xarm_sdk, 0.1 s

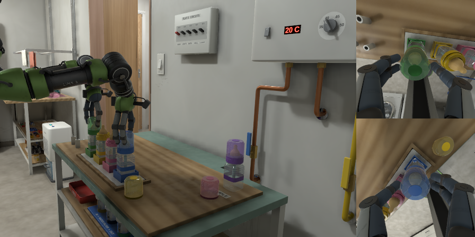R 399 -202 167, 0 1 -100, -72 -69 0, 61, tips 0 -40 145, 12 39 146, -12 39 146. L 397 97 167, -1 0 -100, 3 -100 0, 61, tips 0 40 145, 12 -39 146, -12 -39 146. Base. Camera 11 -1039 400, 57 80 -18, 81 -58 2
right.set_servo_cartesian([399.3, -201.9, 167.4, -179.8, 0.4, -46.0])
right.set_gripper_position(414)
right.move_thumb(0.0, -39.8, 145.2)
right.move_index(11.5, 38.5, 146.0)
right.move_middle(-11.5, 38.9, 146.3)
left.set_servo_cartesian([397.5, 97.4, 166.6, -179.9, 0.8, 1.9])
left.set_gripper_position(413)
left.move_thumb(0.0, 39.7, 145.2)
left.move_index(11.5, -38.7, 146.5)
left.move_middle(-11.5, -38.6, 146.1)
base.move(0.0, 0.0, 0.0)

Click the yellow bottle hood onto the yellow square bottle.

right.set_servo_cartesian([399.4, -201.8, 169.2, -179.8, 0.4, -46.0])
right.set_gripper_position(419)
right.move_thumb(0.0, -40.4, 145.0)
right.move_index(11.5, 39.0, 146.0)
right.move_middle(-11.5, 39.4, 146.3)
left.set_servo_cartesian([397.5, 97.6, 168.5, -179.9, 0.8, 1.9])
left.set_gripper_position(415)
left.move_thumb(0.0, 39.8, 145.5)
left.move_index(11.5, -38.9, 146.5)
left.move_middle(-11.5, -38.8, 146.1)
